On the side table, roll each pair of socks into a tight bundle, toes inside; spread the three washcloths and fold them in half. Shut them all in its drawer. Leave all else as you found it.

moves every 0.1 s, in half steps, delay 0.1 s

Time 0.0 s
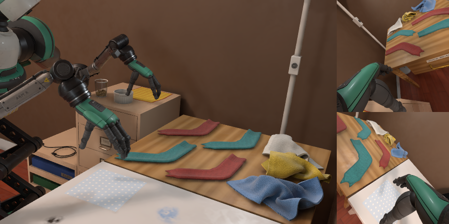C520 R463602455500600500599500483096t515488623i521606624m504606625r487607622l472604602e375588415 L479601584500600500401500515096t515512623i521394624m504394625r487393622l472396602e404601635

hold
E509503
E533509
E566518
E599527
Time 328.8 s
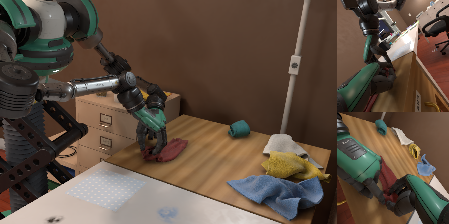C520 R492617493491600500600509499021t515529624i521565625m504565625r487565622l473567610e420558426 L490625513499590456501544590000t533422595i528390621m505459564r490463559l478462554e448587626

hold
R502500500500500498500t500497500i500502500m500502500r500502500l500503500
R502498502501500494500i500503500m500503500r500503500
R502498502501500494500t500496500i500504500m500504500r500504500l500504500
R504498499499500494500
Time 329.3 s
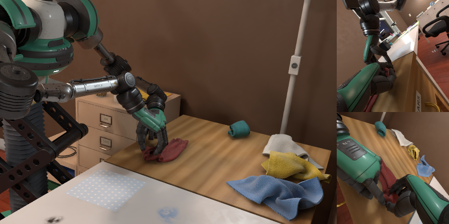C520 R492617493494600500600506499026t515526624i521567625m504568625r487568622l473570610e419558426 L490625513499590456501544590000t533422595i528390621m505459564r490463559l478462554e448587626

R504500499499500494500t500496500i500504500m500504500r500504500l500504500
R504500499501500494500
R504498499501500494500t500495500i500504500m500504500r500504500l500504500
R504496499t500497500
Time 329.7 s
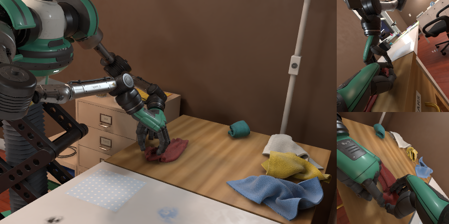C520 R493617493498600500600502499033t515523624i521571625m504571625r487572622l473574610e418558426 L490625513499590456501544590000t533422595i528390621m505459564r490463559l478462554e448587626

R502494500500492500500t500497500i500503500m500503500r500503500l500503500
R502490500499482504500t500498500i500503500l500503500
R500488498499478506500m500502500
R499488496500478508500t500498500i500502500m500502500r500502499
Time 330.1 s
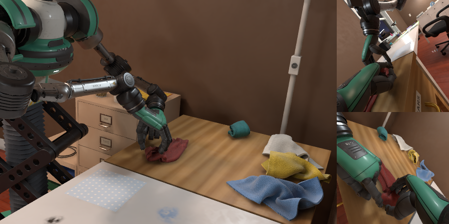C520 R494616493496600499600504509041t515519624i521575625m504575625r487575622l472578610e418556425 L490625513499590456501544590000t533422595i528390621m505459564r490463559l478462554e448587626

R499490496498478509500
R500488498498478509500t500498500i500501500m500502500r500502500l500502500
R500490498500478508500e505480497
R500490498499480506500
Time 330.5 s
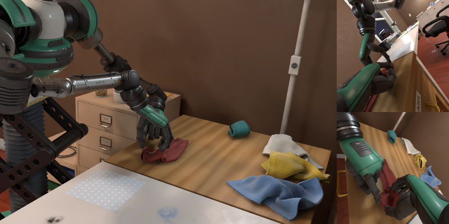C520 R493613492490599497596510525045t514517624i521576625m504577625r487578622l472579610e419553424 L490625513499590456501544590000t533422595i528390621m505459564r490463559l478462554e448587626

R500492498499488504500
hold
hold
R500500500
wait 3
R493502497500504500500
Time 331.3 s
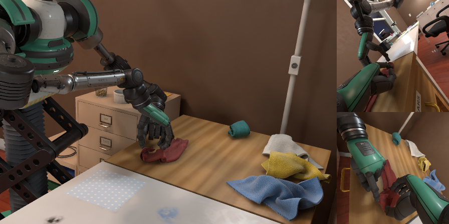C520 R493612492488599496594512530045t514517624i521576625m504577625r487578622l472580610e419552424 L490625513499590456501544590000t533422595i528390621m505459564r490463559l478462554e448587626

R486504493500510500500i500501500
R482506492500512500500
R484506493500512498500
R484506493500512500500
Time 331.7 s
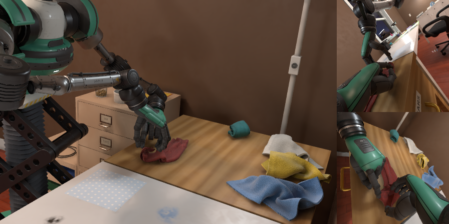C520 R490614491489599497597512523045t514517624i521577625m504577625r487578622l472580610e417552423 L490625513499590456501544590000t533422595i528390621m505459564r490463559l478462554e448587626

R484506493500512500500t501498500i500501500m500501500r500501500l500501500
R489510496
R494514499502502498500i500502500m500502500r500502500l500502500
R498514498
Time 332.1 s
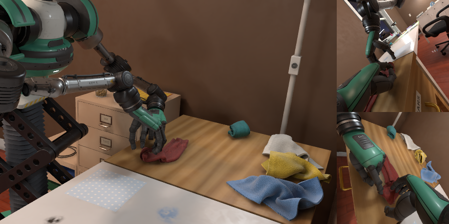C520 R488615490489599498598512518048t515515624i521578625m504578625r487578622l472581610e415553422 L490625513499590456501544590000t533422595i528390621m505459564r490463559l478462554e448587626

R496514499t500498500r500502500
R496514499500500498500
R496514501501500496500 L500498502
R496512501503500487500 L502490508
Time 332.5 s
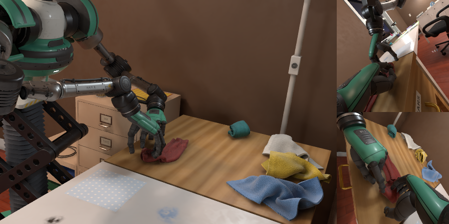C520 R487619489490600498598510518051t515514624i521579625m504580625r487580622l472582610e414554422 L490625513499590456501544590000t533422595i528390621m505459564r490463559l478462554e448587626

R496508499504500479500t500500501r501500500 L503484516
R494506499505500474500 L504480520
R496506501505500476500t500501500i499500500 L504482518
R498504500503500485500 L502488512
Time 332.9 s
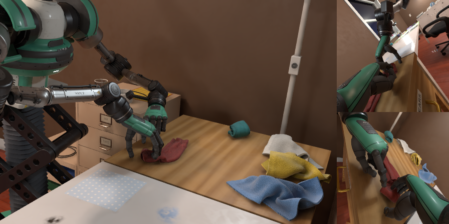C520 R487621489506600501598494518051t515514625i521579625m504580625r488580622l472582610e408556420 L491622517499590456501544590000t533422595i528390621m505459564r490463559l478462554e448586628

hold
R500502500
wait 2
R502502500500500498500t501502500i500499500r500495500l500496500 L499496504
R502504502501500496500t501506500i500497500m501499500r500494500l500494500 L500492508
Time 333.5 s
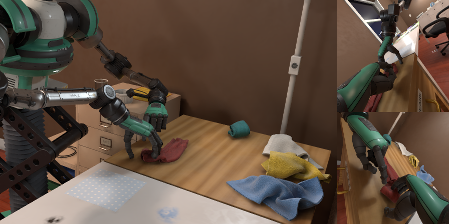C520 R487621489510599502598490518051t515514624i520579625m504580625r488580622l472582610e405557419 L491621518499590456501544590000t533422595i528390621m505459564r490463559l478462554e448585629

Rt501511499i500495499m501497499 L500492510
R502504502501500496500r500497500 L500492508
Rt501513498i500494499m500496499r500497500l500498500 L500492508
R502504502501502496500t501507499i500496500m500497500r500496500l500497500 L498492509
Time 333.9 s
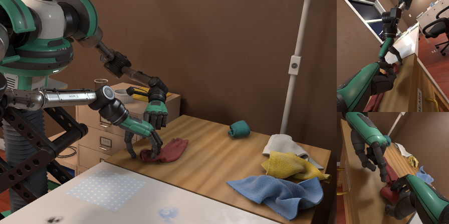C520 R487621490513599503598487518040t515521623i520575625m504577624r488575622l472576610e405558419 L491619520499590456501544590000t533422595i528390621m505459564r490463559l478462554e448584631

R500502502501502496500t500507499i500495500m500496500l500496500
R496500503501500494500t500503500m500496500r500496500l500496500
R496500501501500494500t500506499i500495499m500495500l500496500
R496500501501500494500t500506499i500495499m500496500r500496500
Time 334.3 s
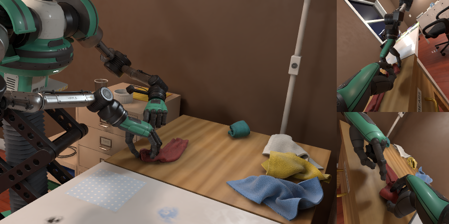C520 R488621490517599503597483517025t516530622i520569624m504572624r488570622l472571610e403559419 L491618521499590456501544590000t533422595i528390621m505459564r490463559l478462554e448583632

R496500501t500506499i500495500m500496500l500497499
R496500501501500496500t500504500i500496500m500497500r499497500l500497499
R498498500500500500500t500504500i500496500m500497500r499497500l500497500
R500498502499500504500t500504500i500496500m500497500r500496500l500497500
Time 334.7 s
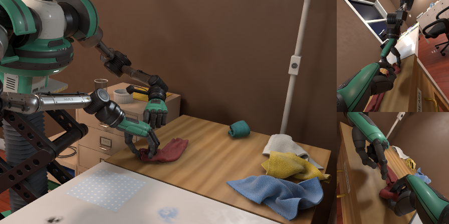C520 R487621490520598504596480517014t516536622i520563624m504567624r487566622l472567609e402559419 L491618521499590456501544590000t533422595i528390621m505459564r490463559l478462554e448583632

R502496502498500509500t500504499i500496500m500496500r500496500l500496500
R502496502498500509500t501504499i500496499m500496500r500496500l500496500
R502496502498500509500t501504499i500496499m500496500r500497500l500496500e516488501
R502496500498500509500r500497500
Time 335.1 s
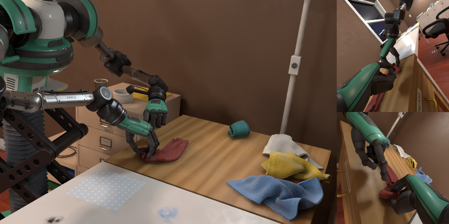C520 R487621491514599502597486517006t516540621i520559624m504563624r487561622l472563609e405558420 L491618521499590456501544590000t533422595i528390621m505459564r490463559l478462554e448583632

Rt500504499i500497499
Ri500496499m500498499r500498500l501498500
Rt500504499
Rr500499500
Rm500498500r500499500l500499500
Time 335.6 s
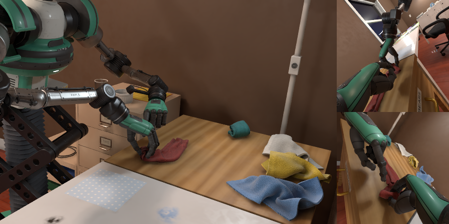C520 R487620491511599502598489517004t516541621i521559624m504560624r487558622l473560609e406557420 L491619521499590456501544590000t533422595i528390621m505459564r490463559l478462554e447583632

R502500502500500508500t500505498i500496499
R509498502496498521500r500499500
R515496501494498528500i500495499l500499500
R515494503492498530500r500499500
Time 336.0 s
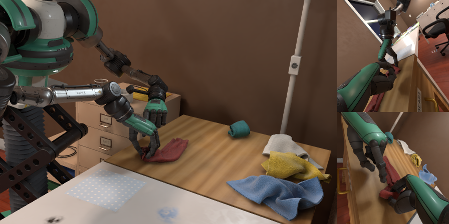C520 R488620491501600500598499518003t516541621i521559624m504559624r487557622l473559609e409556421 L491618521499590456501544590000t533422595i528390621m505459564r490463559l478462554e447583632

R515494503492498532500m500498500
R515494503492498532500t501506499
R515494503492500532500i500495499r500499500
R513494503492500532500l500499500
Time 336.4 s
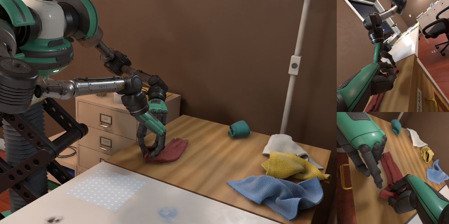C520 R490619491475597494595526518003t516541622i521558625m504558624r487556622l473558609e423554427 L491618521499590456501544590000t533422595i528390621m505459564r490463559l478462554e447583632

R513496503492498532500t501507497i500494498m500498499r500498500l500498500
R513498503492498530500t500507497m500497499
R515496503492498530500t500506498m500498500
R515496503492498532500
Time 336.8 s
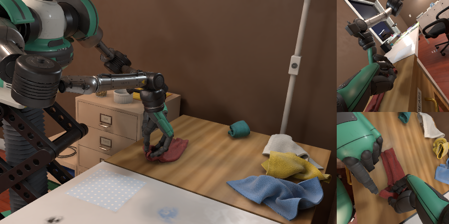C520 R492618492453587489586549518002t516540622i521557624m504557624r487554622l472556609e433553435 L491618521499590456501544590000t533422595i528390621m505459564r490463559l478462554e447583632

R513496503492500532500t501507498
R513498503492500530500i499495499
R513498501492498530500t500505498r500499500l500499500e542492553
R513498501492498530500t500504499i500496499
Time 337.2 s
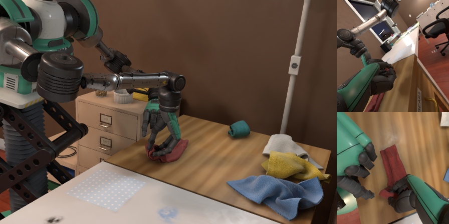C520 R494617493433573485571569516002t516540623i521557625m504557625r487554622l472556609e442552446 L491619521499590456501544590000t533422595i528390621m505459564r490463559l478462554e448583632

R511496502495498524500t500502499
Rt500501500i500498500
R500500500t500501500m499500500
R500500500500500500500t500500501i500499500
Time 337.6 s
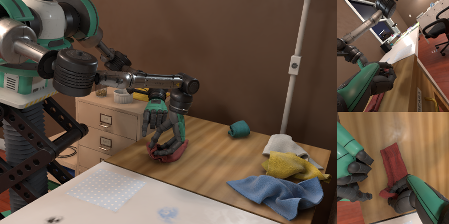C520 R495616493426565483563576515003t515539623i521557625m504557625r487553622l472555609e446552452 L491618521499590456501544590000t533422595i528390621m505459564r490463559l478462554e448583632

Rr500499500l500499500
hold
Rl500499500
R500498500t500500499r500499500l500499500 L502498498500496500500
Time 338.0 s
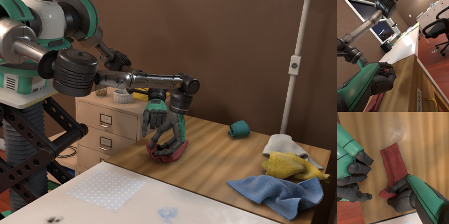C520 R495617493426564483563576515004t515538624i521557625m503557625r487552622l472554609e446552453 L491619521499590456501544590000t533422595i528390621m505459564r490463559l478462554e448583632

R504496501 L504496489500488500500
R509496502 L505496483502480500500
R511496502t500500501 L504496481500478500500
R511494502 L504494481500478500500
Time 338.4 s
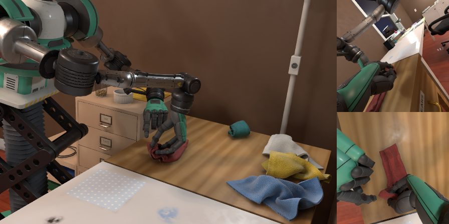C520 R497616493426564483563576515005t515537624i521557625m503557625r487552622l472553609e447552454 L492618518504590457490544589000t533422595i528390621m505459564r490463559l478462554e447584632

R509494502 L506494480500478500500
R507496503 L505496483500482500500
R504498501 L504506489
R502500500 L503512495
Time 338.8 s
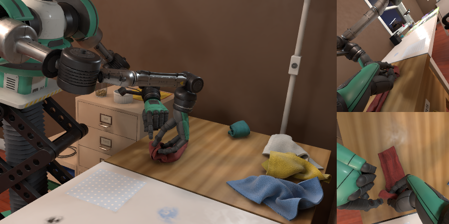C520 R498615494426565483563576515005t515537625i521557625m503557625r487552622l472553609e448552455 L493617514509590458479543588000t533422595i528390621m505459564r490463559l478462554e446586630

R502502500r500499500 L504514499
R500502500 L504516499
R500502500 L504516497
R500502500 L502512498
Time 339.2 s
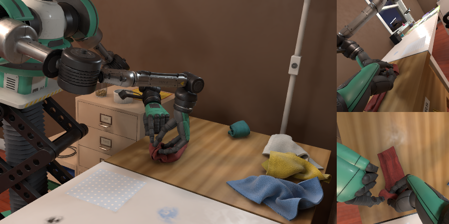C520 R499616494426565483563576515005t515537625i521557625m503557625r487551622l472553609e448552456 L494621514509590458479543588000t533422595i528390621m505459564r490463559l478462554e446587629

hold
hold
hold
R500500500503500485500r500501500 L500502500
R498498500506500472500t500499499i499500500r500504500l500503500
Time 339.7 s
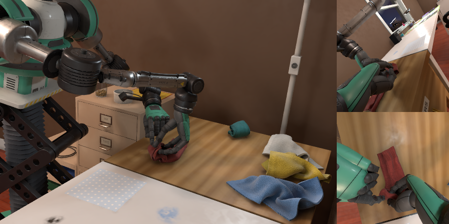C520 R499616494426565483563576515005t515537625i521557625m503557625r487551622l472553609e448552456 L494622514509590458479543588000t533422595i528390621m505459564r490463559l478462554e446587629

R498496498508500468500t500498499i500502500m501502500r500508500l499507500 L500504500
R498498500510500467500t500498500m501503501r500508500l500507500 L500504500
R498498500510500467500t500498500i500502500r500506500l500506500 L500504500
R498498500510500467500t500498500i500502500l501504500e463496452 L502504500
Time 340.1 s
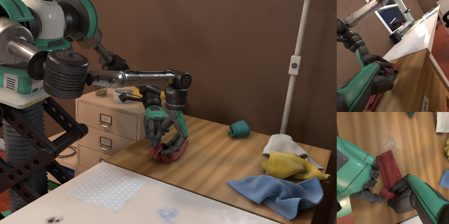C520 R499616494445582487580557519009t515535624i521559625m504559625r487559622l472560609e440552442 L494623514509590458479543588000t533422595i528390621m505459564r490463559l478462554e446587628

R498498500508500468500 L502504502
R498498500508500468500t500497500i500503500m500503500r500503500l500503500 L500504502
R498500500508500472500i500503500
R500500500507500474500t500497500m500503500r500503500l500502500 L500502500
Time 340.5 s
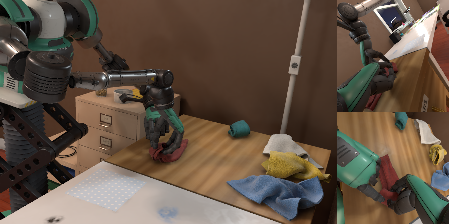C520 R500616494466594492591535521014t515532624i521561625m504561625r487562622l472564609e432552434 L495624514509590458479543588000t533422595i528390621m505459564r490463559l478462554e446587628

R500500502507500474500t500497500i500503500m500503500r500503500l500503500
R500498502507500474500r500503500 L500502500
R500500500507500476500t500496500i500505500m500504500r500504500l500505500
R500500500507500476500i500503500l500503500 L500502500
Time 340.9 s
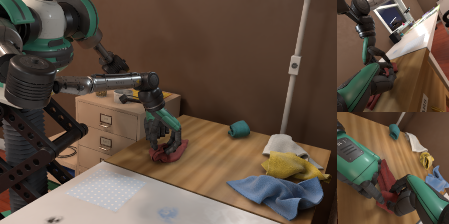C520 R501616494485599496596515522020t514529624i521564625m504565625r487565622l472567609e426554429 L495625514509590458479543588000t533422595i528390621m505459564r490463559l478462554e446587628

R500500500507500474500t501495500i500505500m500505500r500505500l500505500
R502500502505500474500t501497500i500502500m500502500r500502500l500502500 L500502498
R500500502505500476500t500495500i500505500m500505500r500505500l500505500
R500500502505500476500 L500502500
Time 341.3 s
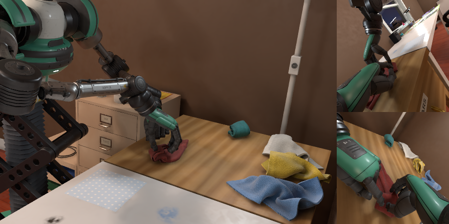C520 R502616494504600500597496522030t515524624i521569625m504569626r487570622l472572609e419557426 L495625514509590458479543588000t533422595i528390621m505459564r490463559l478462554e446588628

R500500500505500485500
R500500500
hold
hold
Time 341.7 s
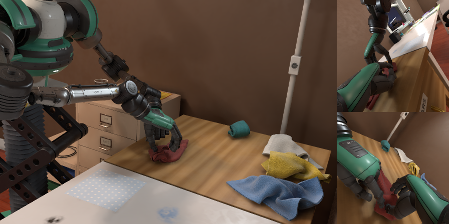C520 R503616495513599503597487522036t515521624i521573625m504573626r487573622l472575609e417558425 L495625514509590458479543588000t533422595i528390621m505459564r490463559l478462554e446588628

hold
hold
R498498500502492491500t500499500m500501500
R496496503505484485500t500498500i500501500r500501500l500501500
R494496501507480482500m500501500
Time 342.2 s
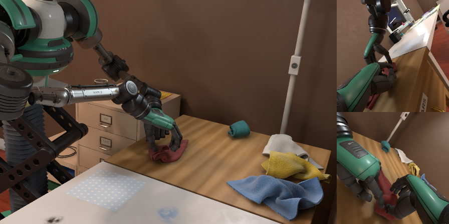C520 R503616495516599505595483526037t515521624i521573625m504573626r487573622l472575609e415558424 L495625514509590458479543588000t533422595i528390621m505459564r490463559l478462554e446588628

R494494501508480482500i500502500m500502500r500502500l500502500
R494496501508480482500
R496496501508480482500t501498500i500502500r500502500l500502500
R496496503508480482500
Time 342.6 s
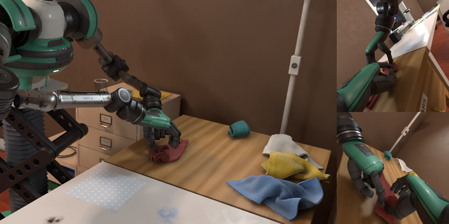C520 R502615495527596512588471537040t514520624i521574625m504575626r487575622l472577609e410558421 L495625514509590458479543588000t533422595i528390621m505459564r490463559l478462554e446588628

R496498501508482482500t500503500i500498500m500497499r500497500l500496500
R491498498510488480500t500505500i500496500m500495499r500495500
R489500494510496481500i500496500m500495500r500495500l500495500
R493504497502500498500t500501500i499500500m500501500r500495500l500496500
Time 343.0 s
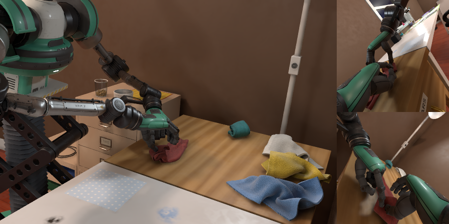C520 R501614496540589523577454545035t515522624i521573625m504572625r487572622l472574609e402561420 L495625514509590458479543588000t533422595i528390621m505459564r490463559l478462554e446588628

R500504500491500516500t500504500i500498500m499500500r500495500l500496500e536462495
R507502503485500526500t500501500m500498500r500499500l501499500
R506506501481500528500t500501500i500499500m500499500r500498500l501498500
R504504501482500530500t500506499i500497500m500498500r500498500l500497500
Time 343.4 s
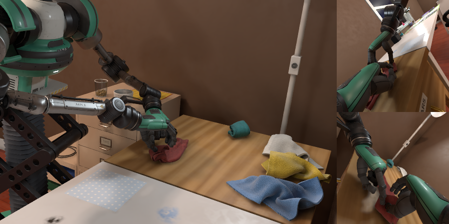C520 R501616496529594517581466547031t515524624i521570625m504570625r487568622l472571609e411553420 L495625514509590458479543588000t533422595i528390621m505459564r490463559l478462554e446588628

R504504499482500530500t500499500i500499500m500500501r500499500l500499500
R504504501483500528500t500503500i500498500m500499500r500498500l500498500
R504504501483502528500t500499501m500498500r500499500l500499500
R504504501483500528500t500501500m500499500r500497500l500497500
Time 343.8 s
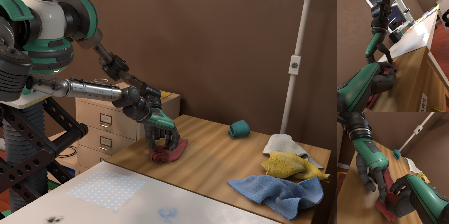C520 R501617495511599506586487550028t515526624i521569625m504570626r487566622l472568609e419546422 L495625514509590458479543588000t533422595i528390621m505459564r490463559l478462554e446588628

R502504502483500526500t500506498i500496499m500497499
R500504500483500526500t501512497i500493499m500496499r500497500l500497500
R500502500485500526500t501512497i500493499m500496499
R502500500488500521500m500497499
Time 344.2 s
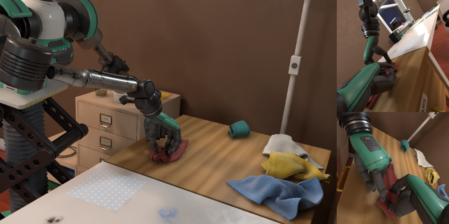C520 R501618495490599494586511550019t516532623i521565624m504567625r487563622l472565609e428543428 L495625514509590458479543588000t533422595i528390621m505459564r490463559l478462554e446588628

R500500500489500517500t500505499i500497499m500497500r500498500l500498500
R502498498488502519500t500504499i500497499
R504496497485502524500t500503500m500498500r500498500l500498500
R504494499483500528500t500499501i500500501m501500500r500501500l500501500e540486543
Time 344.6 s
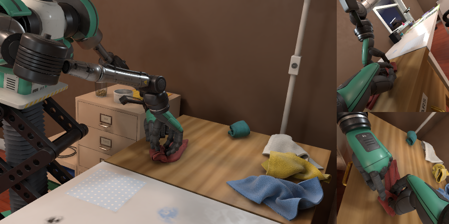C520 R500618495473595484582531547007t516540621i521560624m504563624r487561622l472563609e437541435 L495625514509590458479543588000t533422595i528390621m505459564r490463559l478462554e446588628

R504494499483500528500t499492502i500504501m500503500r500505500l500505500
R504492499483500528500t499485502i500509501m500507501r500509500l500509500
R502496500485500524500t499490502i500505501m499503501r500504500l500504500
R497496496495500505500t500489502i500507501m500506501r500507500l500507500
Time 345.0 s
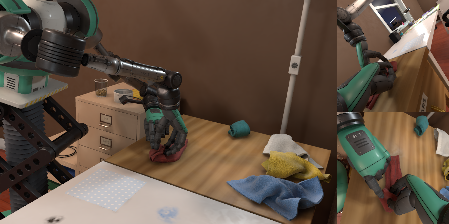C520 R500617494454585474573553542022t515530623i521566625m504567625r487567622l472569609e444539445 L495625514509590458479543588000t533422595i528390621m505459564r490463559l478462554e446588628

R491500494506500489500t500496500i500502500m500502500r500503500l500503500
R486500491512500479500t500492500i500507500m500507500r500508500l500508500
R484500493514500477500t500499500i500501500m500501500r500501500l501500500
R487500495515500476500t500495500i500505500m500505500r500505500l500505500
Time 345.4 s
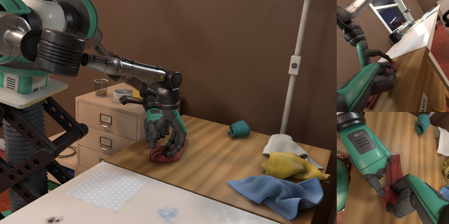C520 R499617493459588476576547544033t515523624i521571625m504571625r487572622l472574609e441539439 L495625514509590458479543588000t533422595i528390621m505459564r490463559l478462554e446588628

R487502495514500479500t500498500i500502500m500502500r500501500l500502500
R486502493514500479500t500492500i500508500m500507500r500507500l500507500
R486502493514498477500t500491500i500509500m500509500r500509500l501507500
R489504494515500474500t500492500l501505500e456504466
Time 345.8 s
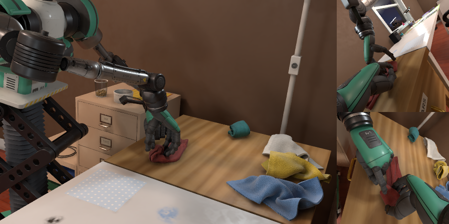C520 R497617492475596485583529548043t515518624i521576625m504576625r487576622l472578609e432540430 L495625514509590457479543588000t533422595i528390621m505459564r490463559l478462554e446588628

R491508496517500474500l500504500
R493510497517500472500
R493510497517500472500i500501500l500502500
R493510497519500472500l500501500
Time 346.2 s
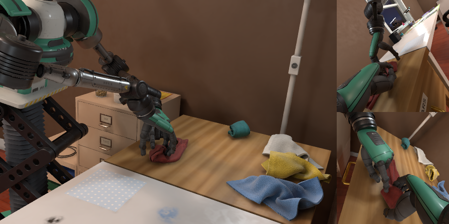C520 R496619491497600498587503550058t515510624i521583625m504583625r487584622l473586609e419543422 L495625514509590458479543588000t533422595i528390621m505459564r490463559l478462554e446588628

R494510499517500474500
R494506499511498483500
R498502500
R500504500500500500500
